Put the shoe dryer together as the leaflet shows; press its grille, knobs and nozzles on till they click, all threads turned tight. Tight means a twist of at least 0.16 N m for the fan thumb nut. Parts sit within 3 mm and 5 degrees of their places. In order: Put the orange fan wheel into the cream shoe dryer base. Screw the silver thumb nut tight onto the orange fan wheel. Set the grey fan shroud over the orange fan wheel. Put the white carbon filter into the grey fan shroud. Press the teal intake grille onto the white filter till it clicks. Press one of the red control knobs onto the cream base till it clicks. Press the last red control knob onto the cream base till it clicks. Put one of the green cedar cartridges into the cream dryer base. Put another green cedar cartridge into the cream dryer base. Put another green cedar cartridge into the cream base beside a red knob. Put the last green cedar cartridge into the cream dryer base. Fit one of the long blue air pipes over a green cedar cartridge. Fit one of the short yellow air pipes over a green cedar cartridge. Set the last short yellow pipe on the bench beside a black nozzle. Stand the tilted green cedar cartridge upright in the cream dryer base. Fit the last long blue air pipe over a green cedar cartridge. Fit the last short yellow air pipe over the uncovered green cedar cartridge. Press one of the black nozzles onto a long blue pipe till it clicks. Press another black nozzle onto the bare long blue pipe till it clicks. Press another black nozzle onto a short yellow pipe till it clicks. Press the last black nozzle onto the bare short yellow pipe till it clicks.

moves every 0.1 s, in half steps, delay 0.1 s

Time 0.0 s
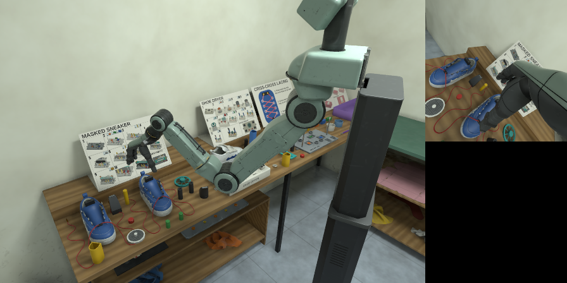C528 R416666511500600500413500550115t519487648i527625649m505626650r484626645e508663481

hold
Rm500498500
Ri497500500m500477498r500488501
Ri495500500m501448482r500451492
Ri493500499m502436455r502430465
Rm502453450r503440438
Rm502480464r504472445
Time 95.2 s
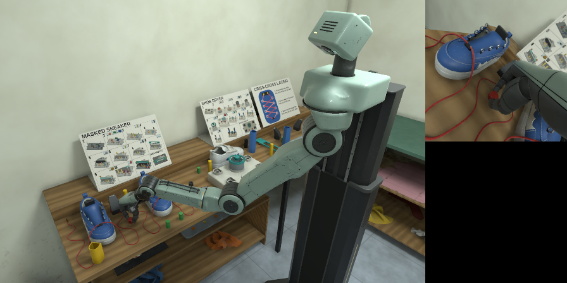C528 R398730499495600503416494553008t519537648i521576650m508552584r487549575e512675464

R523432482500522500500m500500496r500501497
R539432471500530500500
R550438462500534500500m500500496r500501497
R556442457500534497500
R560446455500534497500
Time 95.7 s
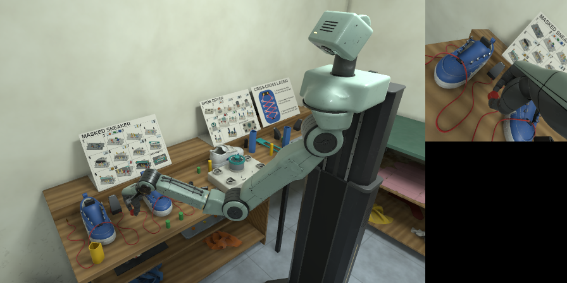C528 R406713493494600504430493571008t520537648i521576650m508552579r487550570e516679459

R562450453500534497500m500502499r499501498
R563456452501534496500
R563460452501534496500
R556474457500528497500
R545486466500522497500
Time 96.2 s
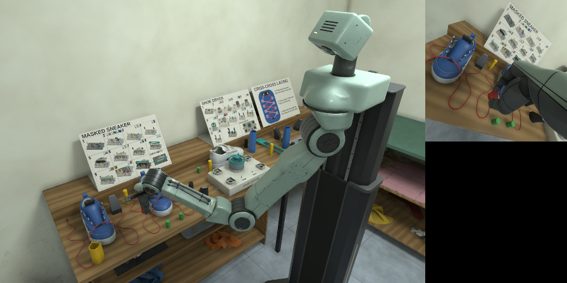C528 R423700481496600506456493590009t520537648i521576650m508554576r486551567e520683450

R524494481
R508500493500504497500
R500502500
R500500500500500497500
hold
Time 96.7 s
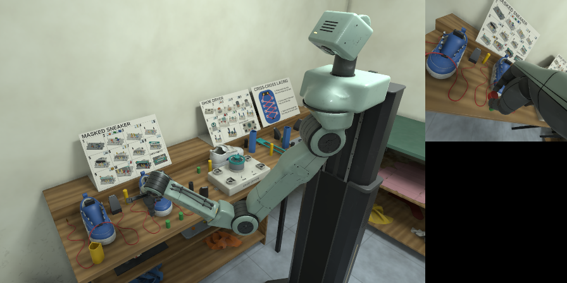C528 R429698476497600506466494594009t520537648i521576650m508554576r486551567e521683447

R500500500
B497500500
B492500500
B487500500
B482500500
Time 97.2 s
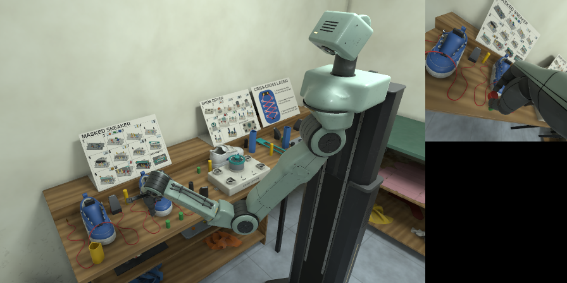C528 R430698477498600506465494594009t520537648i521576650m508554576r486551567e522683448

B476500500
B471500500
B466500500
Rt503516496r500501500 B461500500
B457500500
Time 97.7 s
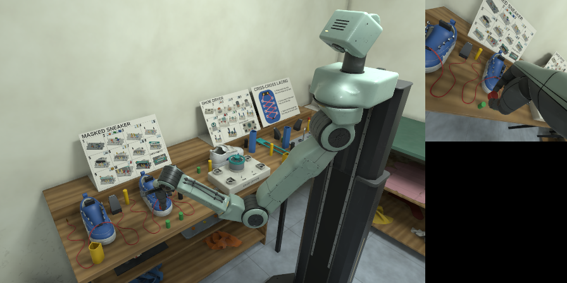C528 R441698485498600506465494594009t520537648i521576650m508554576r486551567e533683456

B453500500
B449500500
B446500500
B444500500
B441500500
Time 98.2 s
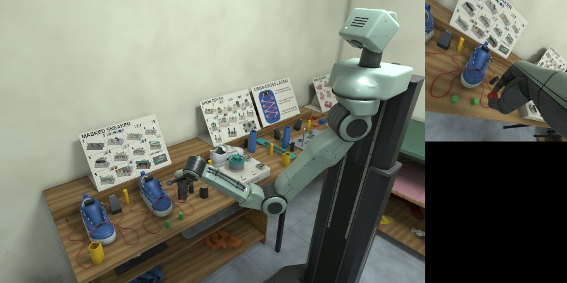C528 R463698502498600506465494594009t521537649i521576650m508554576r486552567e554683473

B439500500
B437500500
B436500500
B436500500
B436500500
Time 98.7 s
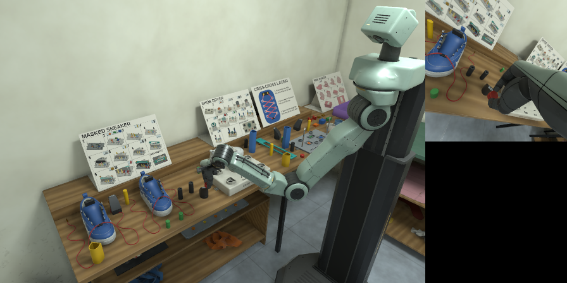C528 R490698523498600506465494594009t521537649i521576650m508554576r486552567e581683494

B436500500
B437500500
B438500500
B440500500
B442500500
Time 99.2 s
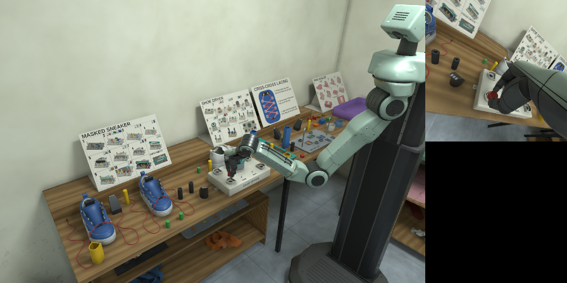C528 R518698545498600506465494594009t521537649i521576650m508554576r486552567e609683516

B444500500
B447500500
B451500500
B455500500
B459500500
